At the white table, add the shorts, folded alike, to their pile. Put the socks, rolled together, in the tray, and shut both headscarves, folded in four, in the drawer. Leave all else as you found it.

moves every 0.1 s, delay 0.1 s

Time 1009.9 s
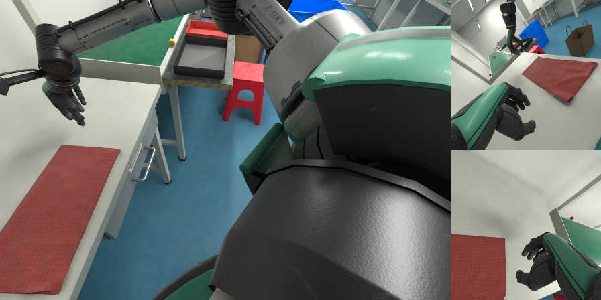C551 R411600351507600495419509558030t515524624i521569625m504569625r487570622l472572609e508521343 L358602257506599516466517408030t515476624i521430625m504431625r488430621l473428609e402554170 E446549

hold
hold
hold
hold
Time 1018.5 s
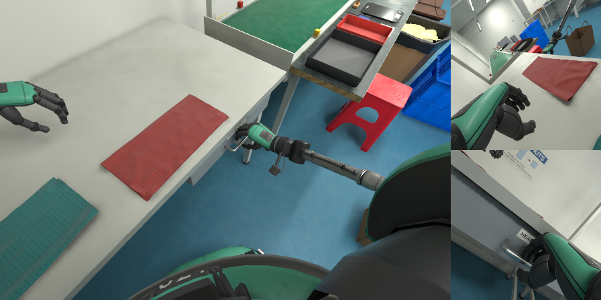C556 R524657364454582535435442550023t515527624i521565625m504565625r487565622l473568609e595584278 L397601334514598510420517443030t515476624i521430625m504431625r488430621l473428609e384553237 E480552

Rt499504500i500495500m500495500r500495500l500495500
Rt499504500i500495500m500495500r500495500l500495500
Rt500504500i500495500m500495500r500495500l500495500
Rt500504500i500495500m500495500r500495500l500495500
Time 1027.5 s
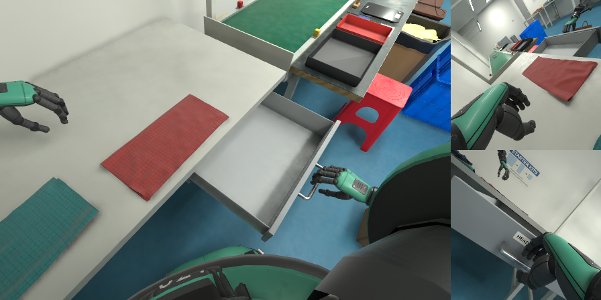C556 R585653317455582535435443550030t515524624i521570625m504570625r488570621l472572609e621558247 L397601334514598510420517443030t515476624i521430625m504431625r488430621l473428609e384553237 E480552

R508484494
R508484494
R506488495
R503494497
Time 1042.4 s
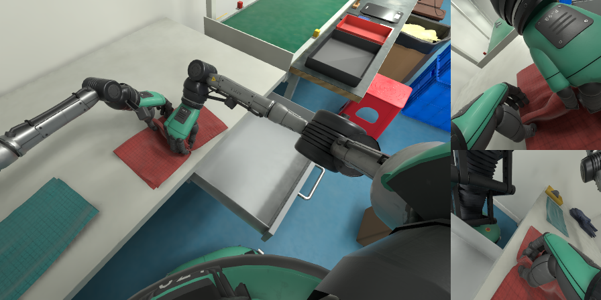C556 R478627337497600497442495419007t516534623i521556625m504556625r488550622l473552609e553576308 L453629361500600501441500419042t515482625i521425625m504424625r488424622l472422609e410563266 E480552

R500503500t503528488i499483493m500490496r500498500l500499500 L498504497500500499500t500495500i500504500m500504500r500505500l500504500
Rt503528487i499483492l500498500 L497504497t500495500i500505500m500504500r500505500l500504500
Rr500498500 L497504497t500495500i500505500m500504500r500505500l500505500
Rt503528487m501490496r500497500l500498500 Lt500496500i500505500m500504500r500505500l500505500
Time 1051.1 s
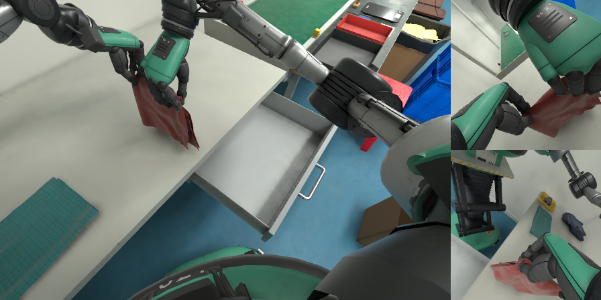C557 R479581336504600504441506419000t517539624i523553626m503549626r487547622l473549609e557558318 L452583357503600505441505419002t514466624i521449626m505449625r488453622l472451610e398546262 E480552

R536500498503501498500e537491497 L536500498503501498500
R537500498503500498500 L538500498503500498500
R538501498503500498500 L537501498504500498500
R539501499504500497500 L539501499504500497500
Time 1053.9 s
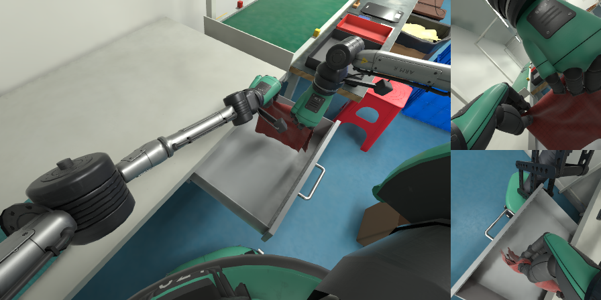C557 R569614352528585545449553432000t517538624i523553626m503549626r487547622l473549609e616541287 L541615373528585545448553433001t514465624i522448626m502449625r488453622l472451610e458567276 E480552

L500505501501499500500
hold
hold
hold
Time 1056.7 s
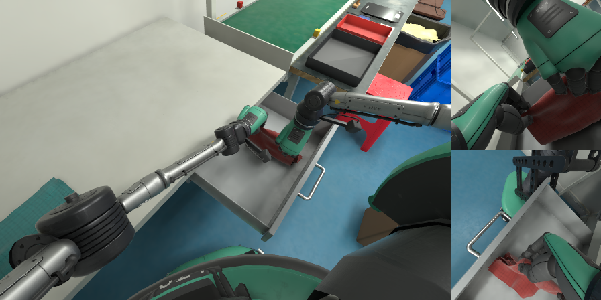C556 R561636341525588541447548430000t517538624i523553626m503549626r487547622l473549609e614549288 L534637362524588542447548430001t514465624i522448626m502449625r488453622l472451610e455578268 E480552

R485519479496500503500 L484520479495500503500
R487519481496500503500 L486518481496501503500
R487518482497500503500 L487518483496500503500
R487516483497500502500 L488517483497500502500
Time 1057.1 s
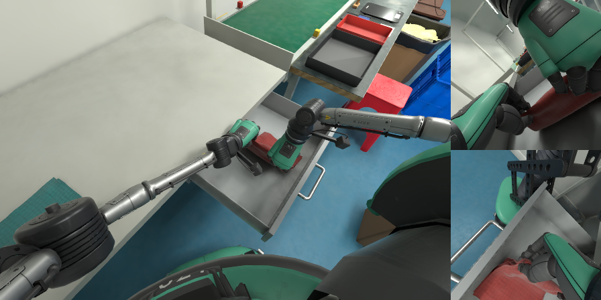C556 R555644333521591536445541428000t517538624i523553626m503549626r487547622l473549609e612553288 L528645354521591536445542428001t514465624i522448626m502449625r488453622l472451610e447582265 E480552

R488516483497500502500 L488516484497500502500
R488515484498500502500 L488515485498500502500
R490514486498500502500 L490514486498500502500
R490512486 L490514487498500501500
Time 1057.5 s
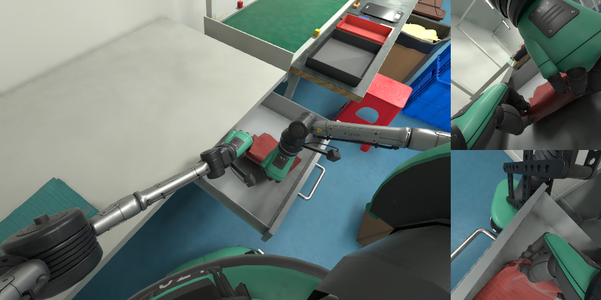C556 R550650327518593533444537426000t517538624i523553626m503549626r487547622l473549609e611557288 L523652347518593533444537426001t514465624i522448626m502449625r488453622l472451610e443585262 E480552

R491511488498500501500 L491512488498500501500
R491510489 L491511489498500501500
R493509490499500501500 L493509491
R496506493 L495506494499500501500
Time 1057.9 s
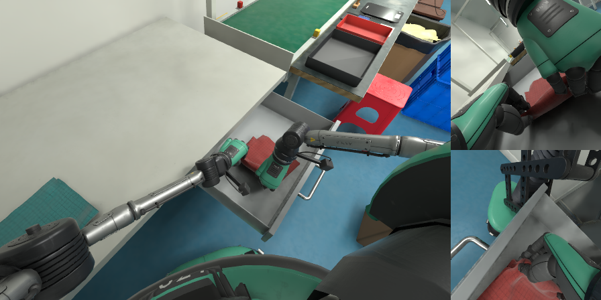C556 R546655322517594531443535425000t517538624i523553626m503549626r487547622l473549609e609561287 L519656343517594531443535425001t514465624i522449626m502449625r488453622l472451610e439587258 E480552

R498502497
L500499500
hold
hold
hold
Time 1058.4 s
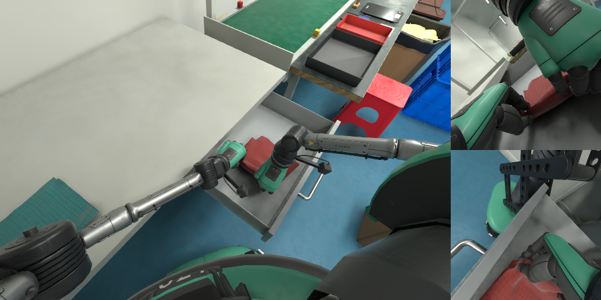C556 R546656321517594531443535425000t517538624i523553626m503549626r487547622l473549609e609562287 L518658342516594530443534425001t514465624i522449626m502449625r488453622l472451610e438587258 E480552

R500500500499500501500t502528487i497481492m502493495r500503500l499502500 Lt504470487i498517492m502507496r500498500l500497500
Rt500509495i498497498m501507499r499511501l497511501 L500500499499500501500t502488495i499501498m502495499r499489501l497488501
R500499500498500501500t498488500i500515500m500519500r499520501l498521501 L500500499498500501500t501509500i500485500m501485500r499480501l498477501
R500499500498500501500t498479501i501516499m500523501r500522500l500523500 L500499500498500502500t501518501i502481500m501482500r500480500l500477500
R500499500498500502500t498476501i500521498m500517499r501514499 L500499501498500502500t501522501i501479498m501485499
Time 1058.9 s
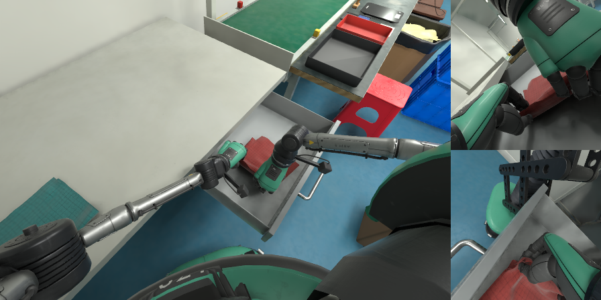C556 R545656321516594529443533425002t517539623i521556626m504556625r487557623l470560610e609562287 L518658341515594529443533425005t515463623i520443626m503442625r487442623l470440611e438587258 E480552

R500500500498500502500t499487500i500513499m500511499r501508499l501508499 L500499500498500502500t500512501i500488499m501488500r501492499l502493499
R500499500497500502500t500496500i500506500m500505500r500506499l501504499 L500499499497500501500m500494500r500493499l501496499
L500499499497500501500r500495499l501497499
R500499500498500502500i500499500r500503500l501502500 L500499500498500502500t500499500
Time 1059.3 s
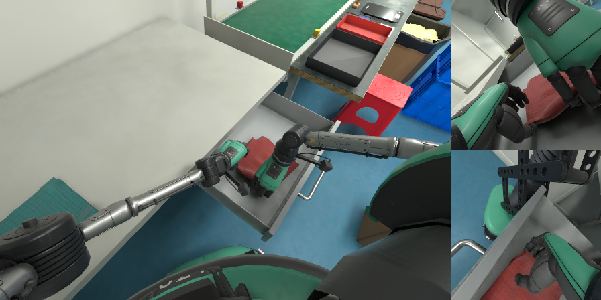C556 R545656321513596526442529424043t515517624i521576625m504575625r487573622l472576609e609562287 L518657341513596526442529424043t515483625i521424625m504425625r487427622l472424610e438585261 E480552

R500500499498500502500 L500500500498500502500i500501500
R501500499498500501500m500499500 L500499500498500502500
R500500500498500501500
R500499500
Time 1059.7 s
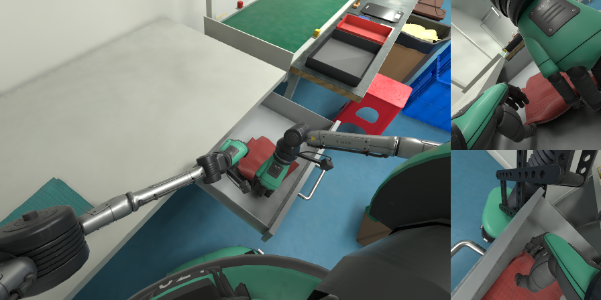C556 R545656320511597523441525423043t515518624i521575625m504576626r487576622l473578609e608562287 L518657341511597523441525423042t515482625i521425625m504425625r487424621l472422609e438583263 E480552

hold
hold
hold
R498500498498500501500 L499500498498500501500
R497500497497500503500 L497500496496500503500
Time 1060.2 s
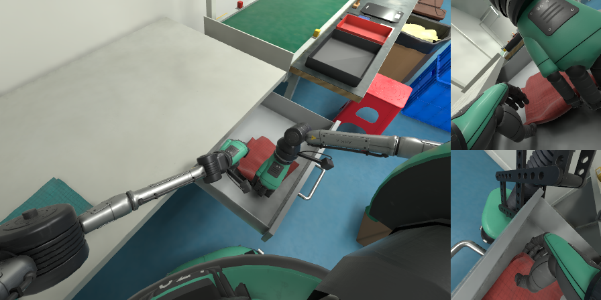C556 R545656320510597522441524423042t515518624i521575625m504575626r487576622l473578609e609562287 L518657341510597523441525423042t515482625i521425625m504425625r487424621l472422609e438583263 E480552

R496500496496500504500 L496500495495500504500
R497500495495500504500 L496500494495500504500
R495500494494500504500 L496500494494500504500
R495499493494500504500 L495500493494500504500
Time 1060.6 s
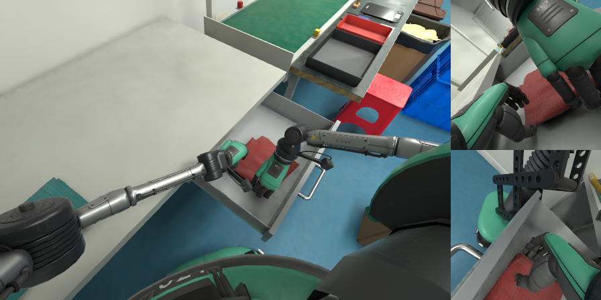C556 R544656319506598517440517422042t515518624i521575625m504575626r487576622l473578609e608562287 L516657339506598517440517422042t515482625i521425625m504425625r487424621l472422609e437580265 E480552

R495499492495500504500 L494500493495500504500
R494500492495500504500 L494500492495500504500
R493500491495500504500 L494499492494500505500
R493499491494500504500 L494499491494500505500
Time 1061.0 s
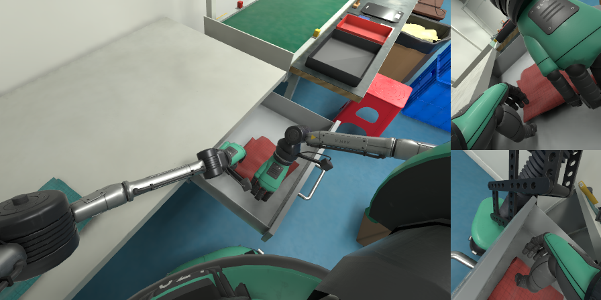C556 R542656315500600510440508421042t515518624i521575625m504575626r487576622l473578609e608564287 L514658336501600510440508421042t515482625i521425625m504425625r487424621l472422609e436578267 E480552

R494499491494500504500 L493499490494500504500
R494498491495500504500 L493498490495500503500
R494496491497500502500 L494495492497500502500e492493504
R495493493498500501500 L494493493498500502500e492493503
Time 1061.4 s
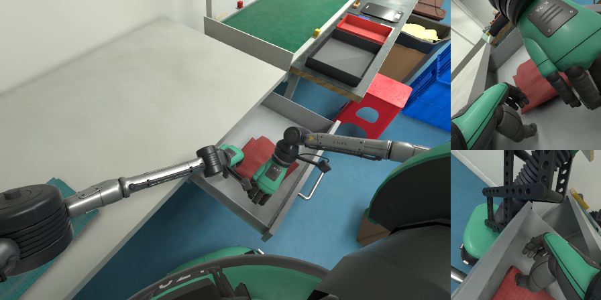C556 R539656311495600502439498420042t515518624i521575625m504575626r487576622l473578609e607565287 L511657332495600502440499420042t515482625i521425625m504425625r487424621l472422609e434576268 E480552

R496488495 L496488495
R497481496 L497481496
R498477497 L498477497
R499474499 L498475498
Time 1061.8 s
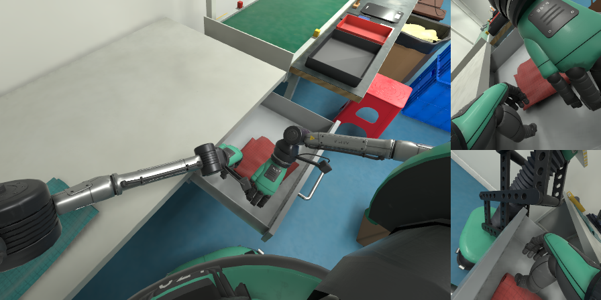C556 R537651309494600500439496421042t515518624i521575625m504575626r487576622l473578609e608563286 L510653330494600500440496420042t515482625i521425625m504425625r487424621l472422609e430574269 E480552

R499472500501500500500 L499472499501500499500
R499470499501500499500 L499470499
R498469499501500499500 L499468499501501499500
R498468500501500499500 L498468500e489485505
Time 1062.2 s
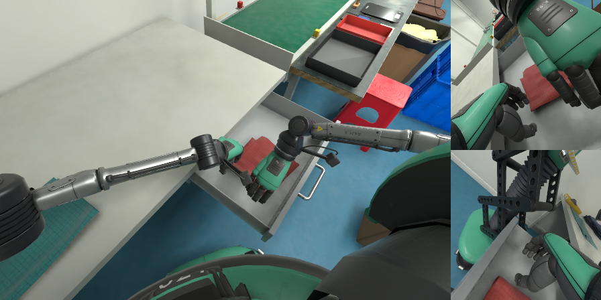C556 R536640309494600502439498420042t515518624i521575625m504575626r487576622l473578609e611557286 L509642329495600501440498420042t515482625i521425625m504425625r487424621l472422609e425570269 E480552

R499468501501500499500 L498468500501500499500e490485505
R499471501501500499500 L499471500e491487504
R499481500 L499481500
L500492500500500500500
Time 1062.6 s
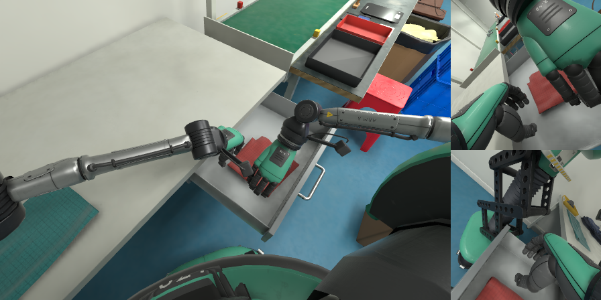C556 R536628309496600503439500420042t515518624i521575625m504575626r487576622l473578609e614551286 L508629330496600503439500420042t515482625i521425625m504425625r487424621l472422609e421565271 E480552

R500499500
hold
hold
R499494501500501500500t500495500i500506500m500506500r500505500l500505500 L498495500500501499500t500505500i500494500m500494500r500494500l500495500
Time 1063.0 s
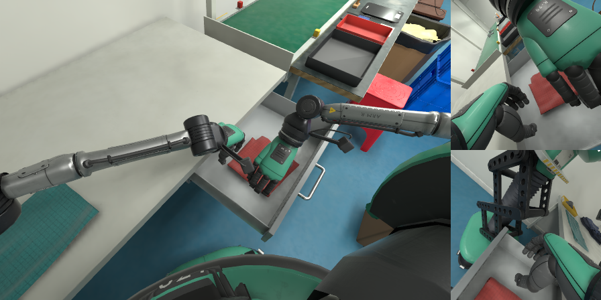C556 R536626309496600503439500420042t515518624i521575625m504575626r487576622l473578609e614550286 L508627330496600503439500420042t515482625i521425625m504425625r487424621l472422609e421564271 E480552

R499488502499502500500t500489500i500511500m500511500r500511500l500511500 L495488500500502499500t500511500i500489500m500489500r500489500l500489500
R498480504498504499500t500485500i500516500m500516500r500515500l500511499 L491480500500503499500t500516500i500484500m500484500r500485500l501488499
R497475504498505499500t500487500i500513500m500513500r500513500l500508498 L490475499500505498500t500513500i500487500m500487500r500487500l501491499
R496472504498506499500l500506498 L488472499500505498500
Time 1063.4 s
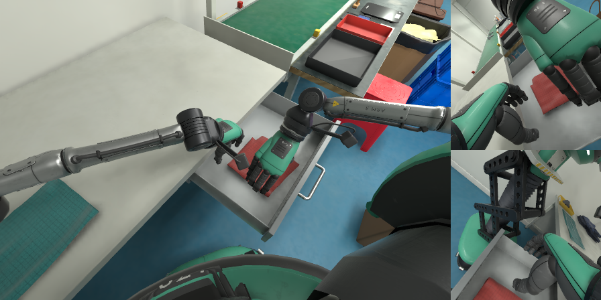C556 R535620310497600502436499423068t515506625i521589625m504588626r487589622l473589609e615548286 L506622330497600503437501422068t515494625i521411625m504411625r487411622l473410609e418562271 E480552

R495472505498506500500 L488471499499505498500l500498499
R496472505497506500500 L488472500499505498500l499497499
R496473505498506499500 L489473500499505498500e486483498
R497478503498505499500 L491477500500504498500l500499500e488485498
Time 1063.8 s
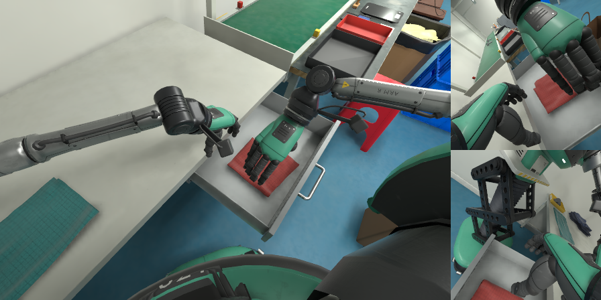C556 R534609312497600499430497428078t515500624i521593625m504593626r487594622l473594607e616544287 L502610330501600503432503427078t515499625i521407625m504406625r487406622l472406607e411557270 E480552

R498483503499503500500 L493482500l501500500
R499491501499502500500 L496491500499501499500l500501500
Ll500499500
hold
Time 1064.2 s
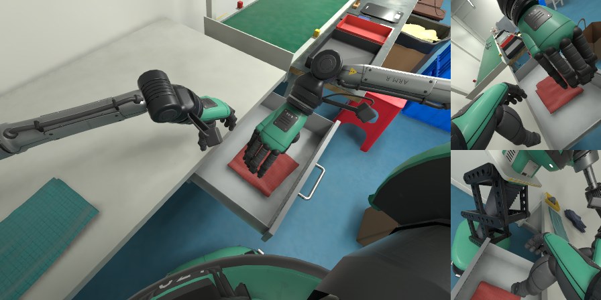C556 R533603312498600498427497432078t515500624i521593625m504593626r487594622l473595607e616542287 L499604330503600503430504429078t515499625i521407625m504406625r487406622l473406607e408552269 E480552

Ll500499500
hold
B500500503
B501501511
B501503523
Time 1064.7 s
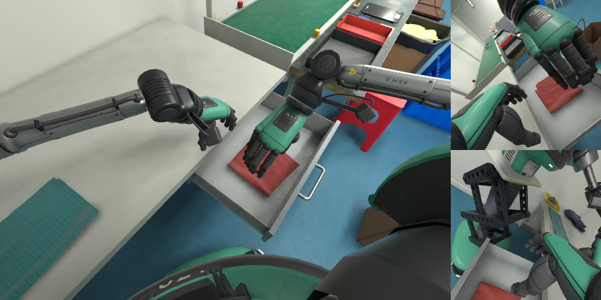C556 R533604312498600497427496432078t515500624i521593625m504593626r487594622l473595607e616543287 L499604330503600502430503429078t515499625i521407625m504406625r487406622l472405607e408552269 E480552

B502505537
B502507549
B502508560
B502509568
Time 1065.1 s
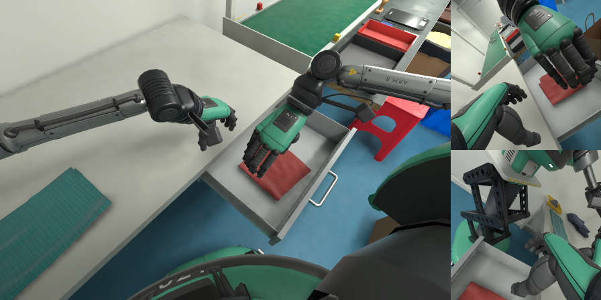C556 R533604312497600497427496432078t515500624i521593625m504593626r487594622l473595607e616542287 L499605330502600502430503429078t515499625i521407625m504406625r487406622l472405607e408552269 E480552

B503509575
B503510580
B503510583
B503511584
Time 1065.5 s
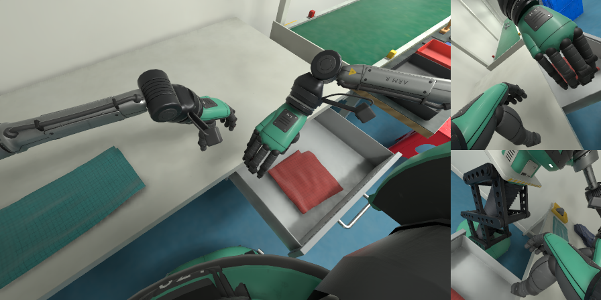C556 R533604312497600497427496432078t515500624i521593625m504593626r487594622l473595607e616543287 L499604330503600502430503429078t515499625i521407625m504406625r487406622l472405607e408552269 E480552

B504510582
B503510578
B503509572
B502508565
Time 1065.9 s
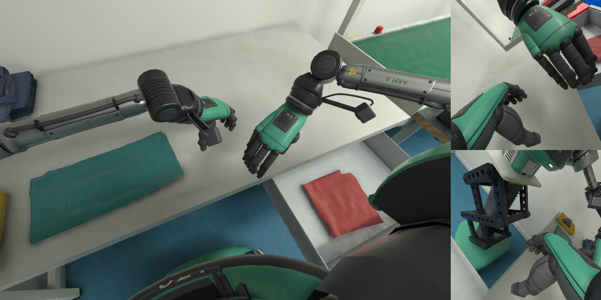C556 R533604312498600497427497432078t515500624i521593625m504593626r487594622l473595607e616543287 L499605330503600502430504429078t515499625i521407625m504406625r487406622l472405607e408552269 E480552

B502507555
B502506543
B502504531
B501502518
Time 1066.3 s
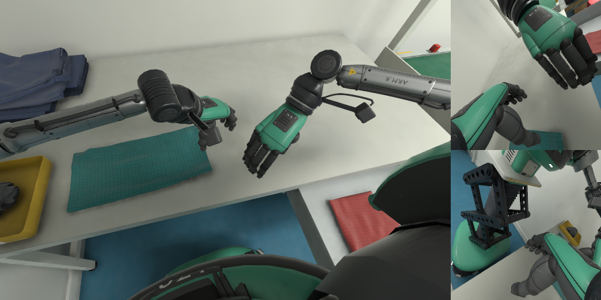C556 R533604312498600497427497432078t515500624i521593625m504593626r487594622l473595607e616543287 L499604330503600502430504429078t515499625i521407625m504406625r487406622l472405607e408552269 E480552

hold
hold
hold
hold
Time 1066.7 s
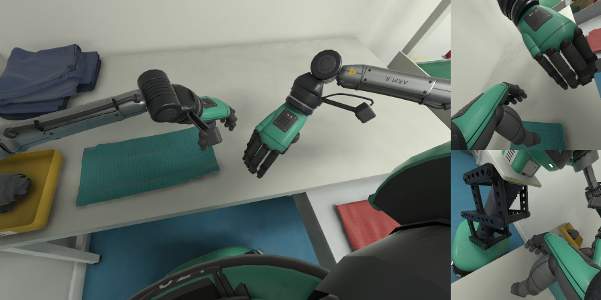C556 R533604312498600497427497432078t515500624i521593625m504593626r487594622l473595607e616543287 L499605330503600502430504429078t515499625i521407625m504406625r487406622l472405607e408552269 E480552

hold
E501501
E516502
E544505
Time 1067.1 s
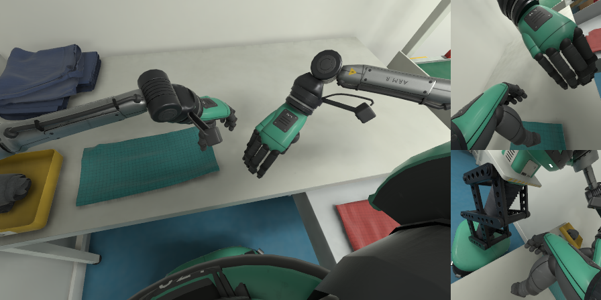C557 R533604312498600497427496432078t515500624i521593625m504593626r487594622l473595607e616542286 L499605330503600502430503429078t515499625i521407625m504406625r487406622l472405607e408552269 E480552

E575508
E593510
E589510
E563507
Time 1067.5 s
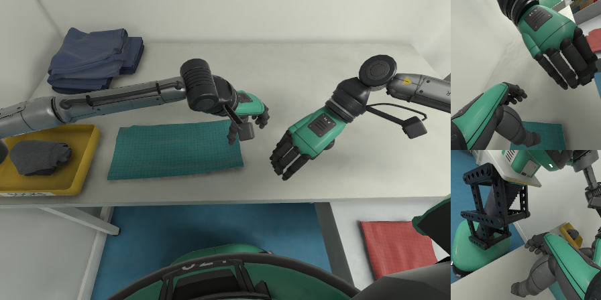C558 R550603304497600498414496450078t515500624i521593625m504593626r487594622l473595607e625542260 L521604328503600502415503447078t515499625i521407625m504406625r487406622l472405607e419552290 E493553

hold
hold
hold
hold
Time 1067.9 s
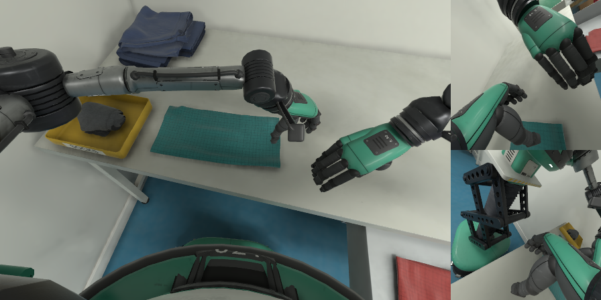C560 R564603292497600499405496469078t515500624i521593625m504593626r487594622l473595607e628542233 L541604322503600501406503466078t515499625i521407625m504406625r487406622l472405607e433551307 E505554

hold
hold
R487500505500502500500 L492500508500503500500
R473500511500505500500 L484500516500506500500
R462500516500507500500 L477501523500508500500
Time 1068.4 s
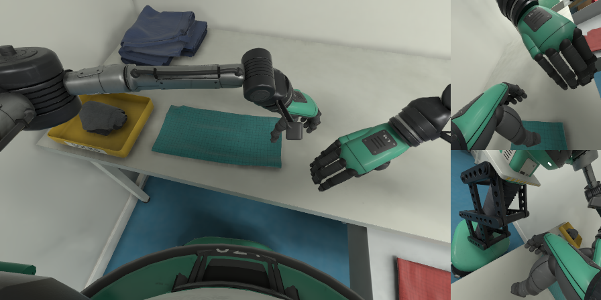C560 R561603293496600499404496472078t515500624i521593625m504593626r487594622l473595607e628543234 L540604324503600501405503469078t515499625i521407625m504406625r487406622l472405607e432551307 E506554

R460500517500507500500 L476501523500509501500
R459501517501508500500 L475502524500509501500
R459502517501508500500 L475502524500510501500
R458503517501508500500 L475503524499510500500
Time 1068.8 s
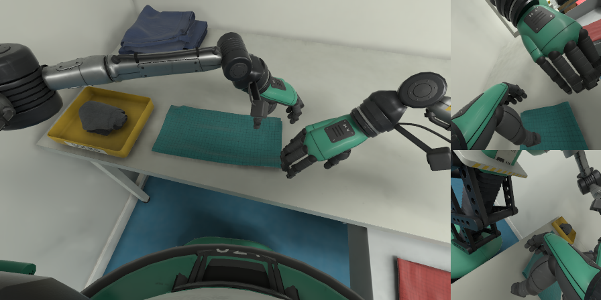C560 R545603300497600499402497482078t515500624i521593625m504593626r487594622l473595607e623554243 L530604333503600501402503480078t515499625i521407625m504406625r487406622l472405607e426549306 E506554

R458504518500508500500 L475504524499510500500
R458504518500508500500 L475506523500509501500
R460505517500507500500 L475506522500509501500
R461506516501507500500 L477506520500508500500
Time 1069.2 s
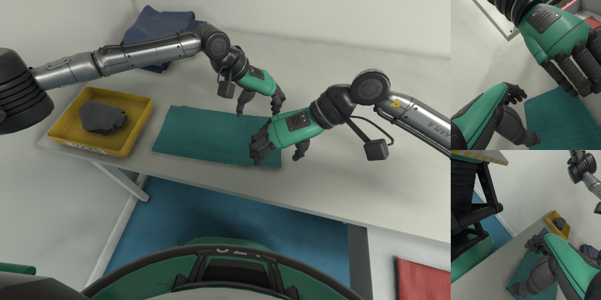C560 R529605307497600499400497493078t515500624i521593625m504593626r487594622l473595607e615564254 L520606342502600500400502494078t515499625i521407625m504406625r487406622l472405607e422550304 E506554

R463506515501507500500 L478506518500508500500
R466506514501507500500 L479508515500507501500
R468507513501506500500 L481507514500506501500
R471508512501506500500 L483509511500505500500
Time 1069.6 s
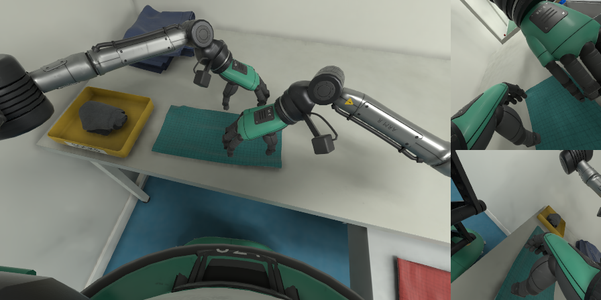C560 R514608314497600500400497502078t515500624i521593625m504593626r487594622l473595607e605570263 L511609350502600500400502504078t515499625i521407625m504406625r487406622l472405607e421552303 E506554

R472510511500505500500 L484510510500505500500e500501500
R475511511500505500500 L485512508500505500500
R477513510501505500500 L486513508500504501500
R480514509501504500500 L488515507500504501500
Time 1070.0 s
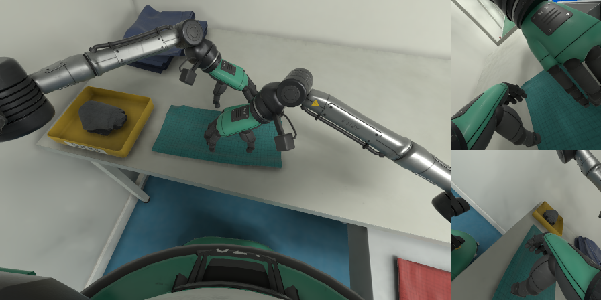C560 R503612318498600499400498509078t515500624i521593625m504593626r487594622l473595607e596574269 L505613353502600499401502511078t515499625i521407625m504406625r487406622l472405607e421553303 E506554

R481515507501503500500 L490515506501503500500
R483516507500503500500 L491515504500503500500
R486515506500503500500 L491516503500502500500
R488515505500503500500 L493514503
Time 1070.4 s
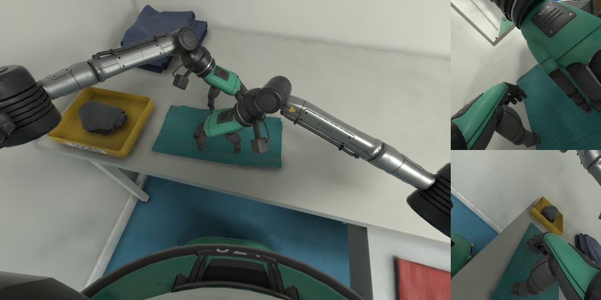C560 R496618321498600500401498514078t515500624i521593625m504593626r487594622l473595607e589577272 L501620356502600499401502515078t515499625i521407625m504406625r487406622l472405607e422555302 E506554

R490512504 L495513502500501500500
R494508502 L497508501
hold
hold
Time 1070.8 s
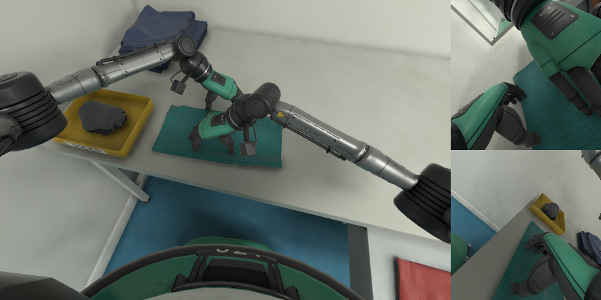C560 R493623323498600500401498516078t515500624i521593625m504593626r487594622l473595607e585579272 L499624356502600499401502517078t515499625i521407625m504406625r487406622l472405607e424558302 E506554

hold
R501502500 L500502500
R500504500 L500504500
R500508500 L501507499
R500509500 L501509499
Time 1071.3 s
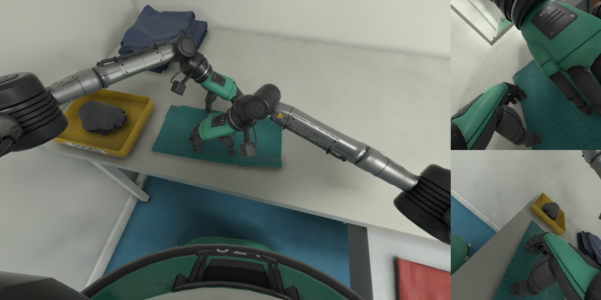C560 R493623323498600500401498516078t515500624i521593625m504593626r487594622l473595607e585579272 L499625356501600499401502516078t515499625i521407625m504406625r487406622l472405607e424558302 E506554

R500509500500500499500 L500509499
R500506500 L500506500
R500503500 L499503500500500501500
hold
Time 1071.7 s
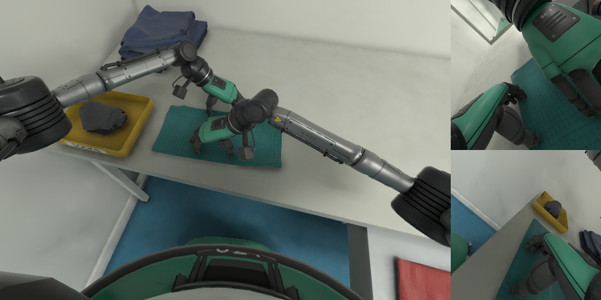C560 R493627323499600500401499516078t515500624i521593625m504593626r487594622l473595607e584580272 L499628356502600500401502517078t515500625i521407625m504406625r487406622l472405607e425559302 E506554

L499503500
L500503500500500500500
hold
Rm500500499 L499503500m500500501
Rt500505500i500494500m500495500r500495500l500495502 Lt500495499i500507500m500506500r500506500l500505502
R500503500t500511500i500489500m500489500r500489500l500489502 L499504500500500501500t500490500i500512500m500511500r500511500l500510502
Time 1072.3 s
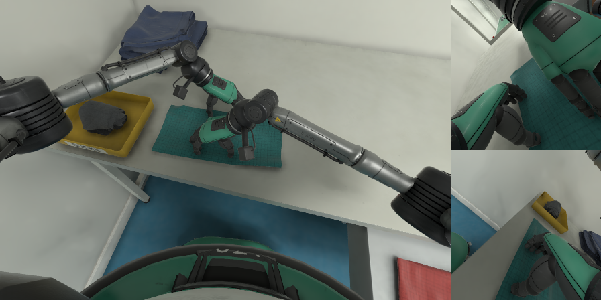C560 R493627323499600500401499516078t515500624i521593625m504593625r487594622l473595607e585580272 L499628357501600500401501516078t515500625i521407625m504407625r487406622l472405607e425559302 E506554

Rt500512500i500488500m500488500r500489500l500488502 Lt500488500i500513500m500512500r500512500l500511502
Rt500512500i500488500m500488500r500488500l500489500 Lt500487500i500512500m500512500r500512500l500511500
Rt500512500i500495500m500495500r500495500l500497500 Lt500488500i500505500m500510500r500505500l500504500
Ri500495500m500495500r500495500l500497500 Lt500496500i500504500m500505500r500505500l500504500
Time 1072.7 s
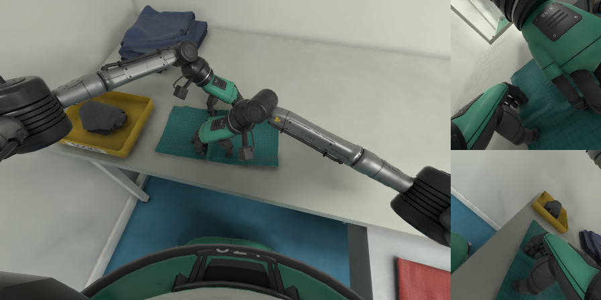C560 R493627323499600500401499516058t514508624i521580625m504581625r487581622l473581610e584580272 L499628357501600500401501516056t515491624i521420625m504418625r487419622l473418609e425559302 E506554

R501503500500500501500t501504500m500496500r500497500 Lt500496500m500504500
Rt501504500 Lt500496500
Rt501500500m501500500r500498500l500498500 Lt501500500i500499500m500499500l500502500
Rt501513499i500493499m500498500r500494500l500494500 Lt501488499i500506500m500502500r500505500l500505500
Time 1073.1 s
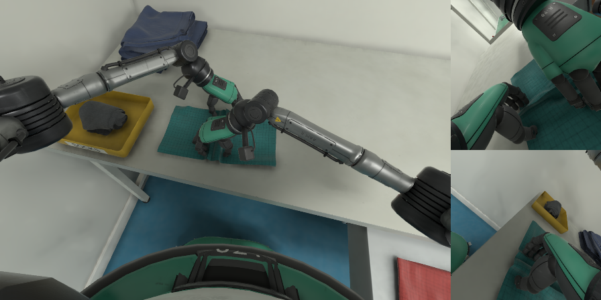C560 R493627323499600500401498516047t514514624i521576625m504576625r487576622l473578610e585580272 L499628357501600500401501516047t515486624i521424625m504423625r487424622l472421609e425559302 E506554

R500503500500500501500t502524496i500487498m500494499 L498504500499500499500t502476495i500512498m500506499l500505500
Rt503528494i500486497m500492498 Lt503471493i500515497m500508499l500504500
Rt502516496i500491498m500493499r500495500l500495500 Lt502482496i500511498m500507500r500505500l500505500
Rt500503500i500496500m500496500r500493500l500493500 L499502500t500498501i500505500m500505501r500507500l500507500
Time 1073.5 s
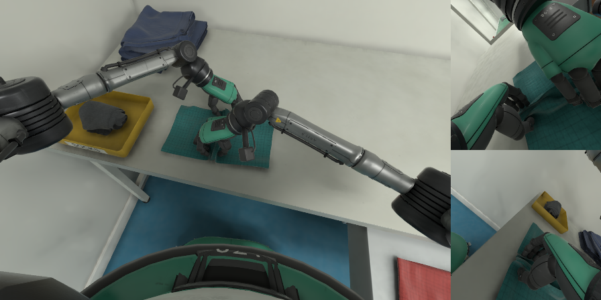C560 R493627323498600501401498516019t516534621i521565624m504570624r487571622l473573610e585580272 L499628356502600500401502516018t516465621i521434624m504429623r487428622l472426609e425559302 E506554

Rt499495502i500499501m500498501r500493500l500493500 Lt499506503i500501501r500507500l500507500
Rt499493503r500495500l500495500 Lt499507503m500502501r500506500l500506500
Rt500494502i500500501m500499501r500496500l500496500 Lt499506502i500500501m500502501r500505500l500505500
Rt500495502 Lt499505502
